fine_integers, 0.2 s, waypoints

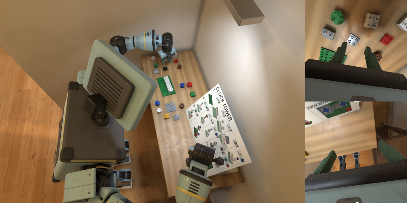R 500 -210 204, 0 0 -100, 0 -100 0, 110. L 503 544 64, 1 0 -100, 94 34 1, 46. Base. Camera 315 -363 1116, 4 49 -87, 99 -13 -3
49952,-20960,20425,-31374,-9,-8,11000,50289,54386,6434,18038,25582,59,4638,0,0,0

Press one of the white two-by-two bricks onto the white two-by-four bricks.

49961,-20957,20355,-31378,-9,7,11000,50425,58772,6025,17541,26046,110,4638,-17,17,-2
